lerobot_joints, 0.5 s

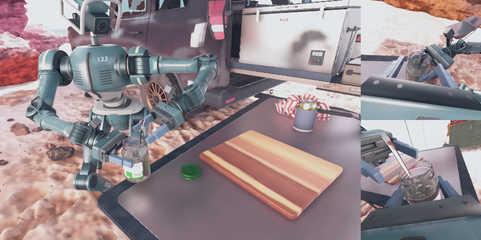R joints 63 -11 -73 52 -75 20 -50, 543 297 97, 26 94 -21, 96 -27 -1, 80. L joints 102 82 -111 99 154 -37 106, 518 318 159, 56 -73 -38, -79 -61 0, 83. Torso joints 237. Camera 1089 481 464, -91 -8 -41, -7 100 -4
{"right_j1.pos": 63.3, "right_j2.pos": -11.3, "right_j3.pos": -72.6, "right_j4.pos": 52.4, "right_j5.pos": -75.2, "right_j6.pos": 19.6, "right_j7.pos": -49.9, "right_grip.pos": 73, "left_j1.pos": 102.4, "left_j2.pos": 82.4, "left_j3.pos": -110.8, "left_j4.pos": 98.9, "left_j5.pos": 154.4, "left_j6.pos": -37.3, "left_j7.pos": 106.0, "left_grip.pos": 76, "t1.pos": 236.6}

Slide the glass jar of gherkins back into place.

{"right_j1.pos": 63.3, "right_j2.pos": -11.1, "right_j3.pos": -72.6, "right_j4.pos": 52.8, "right_j5.pos": -75.2, "right_j6.pos": 19.4, "right_j7.pos": -49.7, "right_grip.pos": 64, "left_j1.pos": 101.7, "left_j2.pos": 79.8, "left_j3.pos": -110.5, "left_j4.pos": 98.4, "left_j5.pos": 154.6, "left_j6.pos": -35.3, "left_j7.pos": 106.5, "left_grip.pos": 76, "t1.pos": 236.9}
